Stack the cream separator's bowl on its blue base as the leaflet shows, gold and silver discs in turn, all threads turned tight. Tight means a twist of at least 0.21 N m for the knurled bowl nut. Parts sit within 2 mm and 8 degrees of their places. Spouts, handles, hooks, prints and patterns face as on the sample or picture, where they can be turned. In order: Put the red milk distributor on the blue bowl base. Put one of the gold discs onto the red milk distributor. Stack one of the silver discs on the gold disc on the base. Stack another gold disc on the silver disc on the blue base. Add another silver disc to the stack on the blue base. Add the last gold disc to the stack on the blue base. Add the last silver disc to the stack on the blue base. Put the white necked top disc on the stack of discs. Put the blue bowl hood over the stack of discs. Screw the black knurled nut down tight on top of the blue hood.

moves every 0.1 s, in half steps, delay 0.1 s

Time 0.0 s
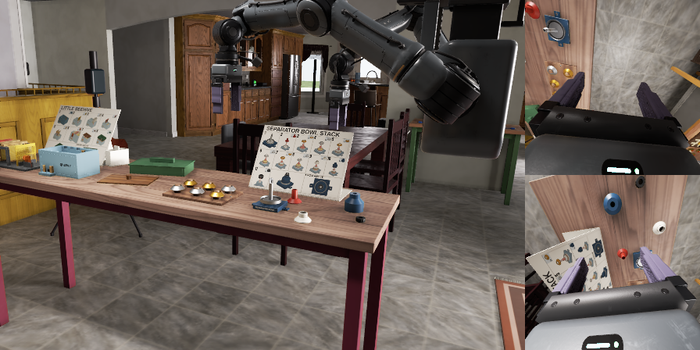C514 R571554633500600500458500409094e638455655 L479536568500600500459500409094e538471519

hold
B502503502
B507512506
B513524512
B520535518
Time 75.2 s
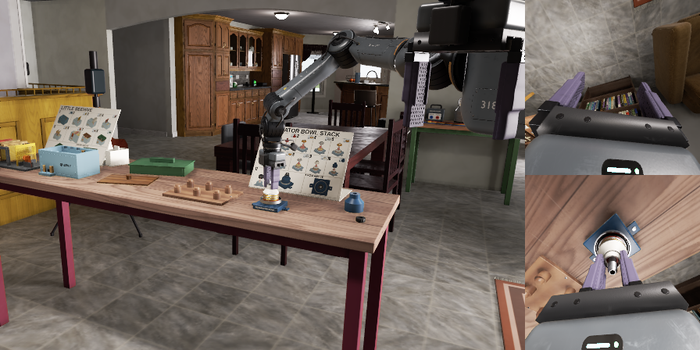C514 R514608623500600500560500420029e569489608 L557520370500600500560500420094e627455399

hold
hold
hold
R500474500500500500516
R500450500
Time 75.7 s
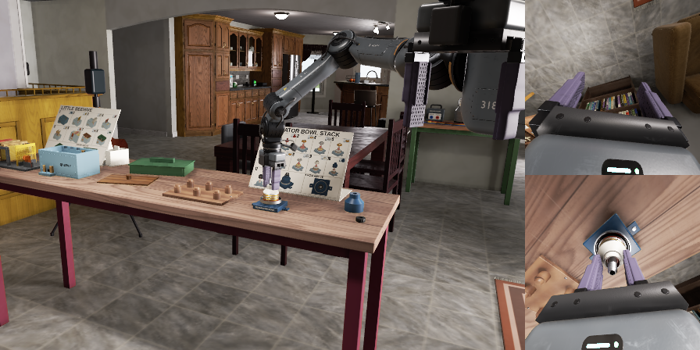C514 R514608623500600500560500420038e569489608 L557520370500600500560500420094e627455399

R506442501
R518452498
R542472498e543468514
R564492498
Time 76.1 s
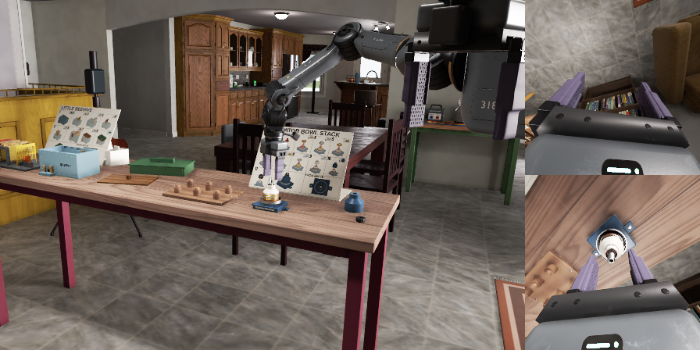C514 R516597623500600500560500420054e574481610 L557520370500600500560500420094e627455399

R589504496
R605506496
R611508496
R611508496
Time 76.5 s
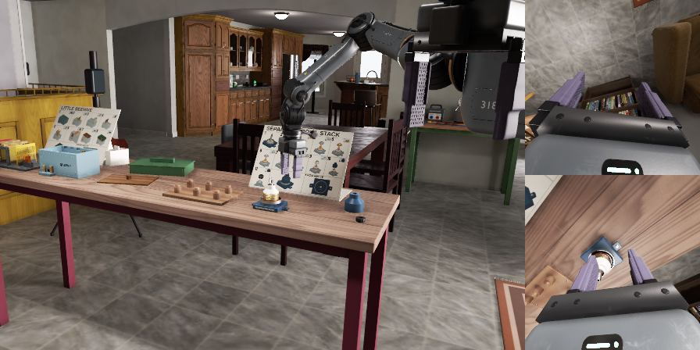C514 R534597623500600500560500420054e587473613 L557520370500600500560500420094e627455398

R611508494
R611508494
R611508496
R611508496
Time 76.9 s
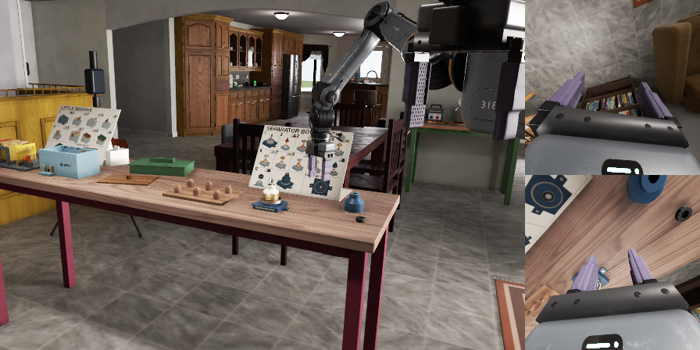C514 R558598622500600500560500420054e600466614 L557520370500600500560500420094e627455398

R607514496e554486499
R597520495e532492499
R573524497e500494498
R548524498e490504501
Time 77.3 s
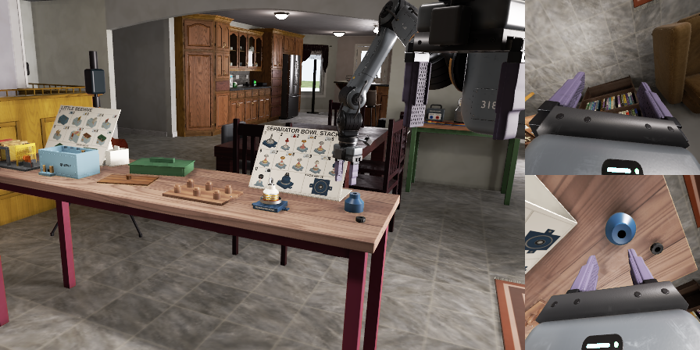C514 R581602621500600500560500420054e610462613 L557520370500600500560500420094e627455398

R524514498
hold
hold
hold
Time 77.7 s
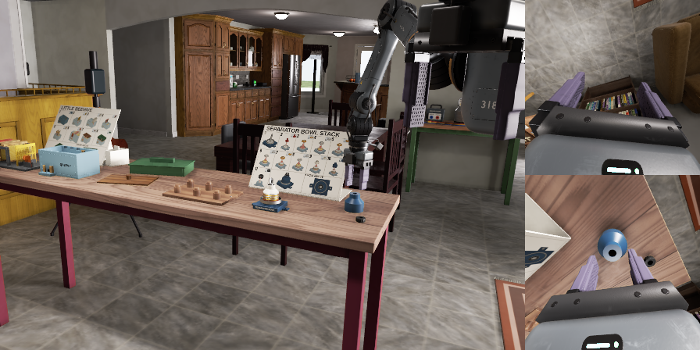C514 R588605621500600500560500420054e609462613 L557520370500600500560500420094e627455398

R500520500
R500540500
R500540498
R500530500500500500496
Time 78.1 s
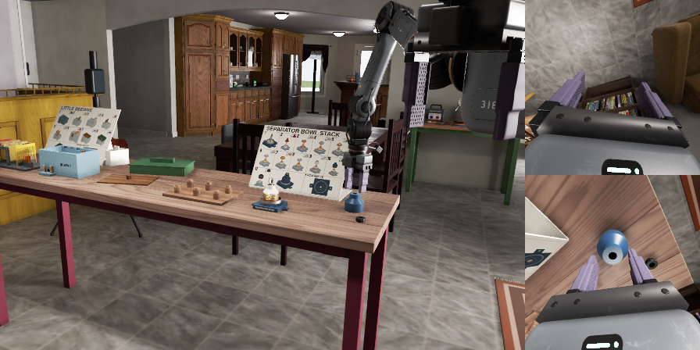C514 R588609621500600500560500420054e607466615 L557520370500600500560500420094e627455398

R500518502
R500508500
R500502500
R500500500500500500496
